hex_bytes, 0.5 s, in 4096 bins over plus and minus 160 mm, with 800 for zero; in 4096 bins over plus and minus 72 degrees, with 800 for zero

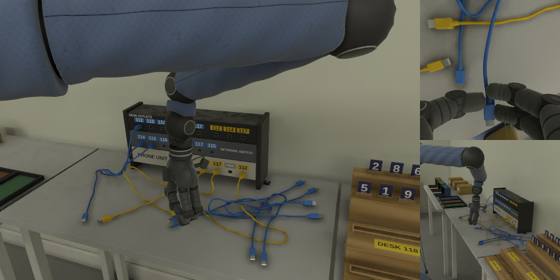R -98 562 789, -5 100 -7, 55 -3 -84, 4, tips 0 -17 159, 15 5 159, -15 15 160. Base. Camera 624, -1 39 92, 100 4 0

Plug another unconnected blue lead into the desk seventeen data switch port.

92A56E7678457DCC00FFF8008457CD8007C67D78007C77DE800800800
